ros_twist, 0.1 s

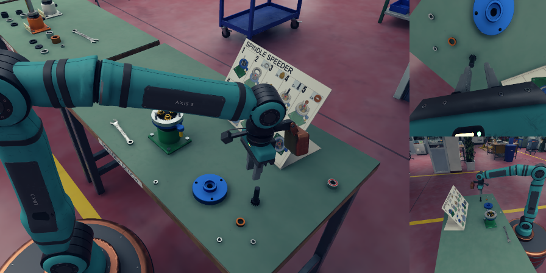R 576 -261 125, -2 1 -100, 28 96 1, 30. Camera 118 -678 789, 43 61 -66, 82 -58 -1

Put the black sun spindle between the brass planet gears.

twist: {linear: {x: 0.006, y: -0.017, z: -0.062}, angular: {x: -0.02, y: -0.02, z: 0.00}}
gripper: {position: 0.030}
